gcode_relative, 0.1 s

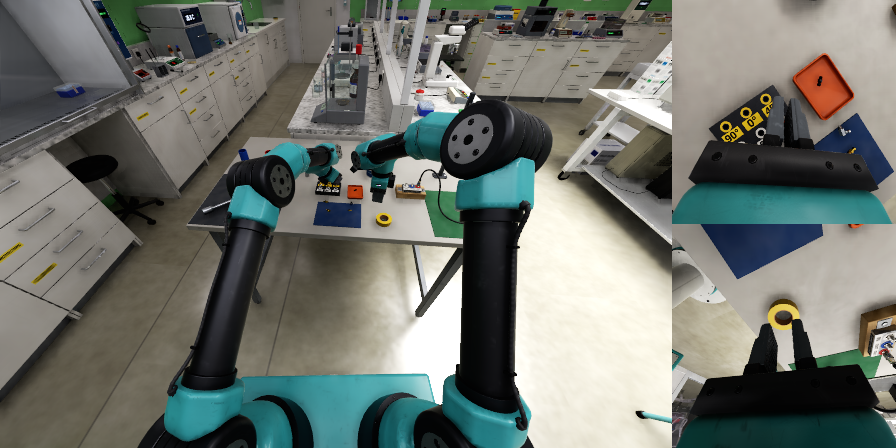R 685 -168 956, -1 -3 -100, 95 -31 0, 22. L 861 -19 905, 42 -49 -76, -76 -65 -1, 6. Camera 49 -1 1500, 68 -1 -74, -2 -100 0

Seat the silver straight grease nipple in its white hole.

T2 G91 G1 X-0.4 Y0.1 Z-3.6 A0.0 B0.0 C0.0 S0.0
